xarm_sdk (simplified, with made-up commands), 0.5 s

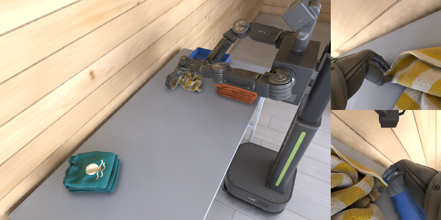R 654 -143 48, 43 -26 -87, 74 -45 50, 27, tips 13 19 104, 18 59 105, 4 59 105, -11 59 103, -23 62 92. L 699 46 13, -1 -2 -100, -79 -61 2, 16, tips 12 -25 103, 18 -52 105, 3 -55 105, -11 -51 102, -24 -53 92. Base. Camera 61 1148 981, 39 -62 -68, -87 -50 -5
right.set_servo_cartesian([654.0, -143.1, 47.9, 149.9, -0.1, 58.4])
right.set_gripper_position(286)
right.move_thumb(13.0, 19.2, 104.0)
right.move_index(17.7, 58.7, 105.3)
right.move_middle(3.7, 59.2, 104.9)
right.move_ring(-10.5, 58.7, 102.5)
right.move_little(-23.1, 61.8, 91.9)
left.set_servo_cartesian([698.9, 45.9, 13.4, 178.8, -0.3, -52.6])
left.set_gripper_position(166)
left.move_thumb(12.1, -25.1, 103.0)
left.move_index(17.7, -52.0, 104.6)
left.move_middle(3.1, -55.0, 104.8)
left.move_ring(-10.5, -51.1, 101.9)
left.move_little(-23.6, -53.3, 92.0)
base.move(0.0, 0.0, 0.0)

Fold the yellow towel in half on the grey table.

right.set_servo_cartesian([657.4, -143.4, 47.9, 150.0, -0.1, 58.4])
right.set_gripper_position(148)
right.move_thumb(12.6, 24.7, 104.0)
right.move_index(17.7, 49.2, 105.3)
right.move_middle(3.7, 51.5, 104.9)
right.move_ring(-10.5, 47.2, 102.5)
right.move_little(-23.3, 52.7, 91.9)
left.set_servo_cartesian([695.2, 44.1, 7.9, 179.1, -0.1, -52.5])
left.set_gripper_position(0)
left.move_thumb(15.9, -53.6, 91.3)
left.move_index(17.0, -36.2, 98.8)
left.move_middle(3.9, -44.4, 102.2)
left.move_ring(-10.5, -46.8, 101.9)
left.move_little(-23.0, -48.5, 92.0)
base.move(0.0, -0.2, 0.0)
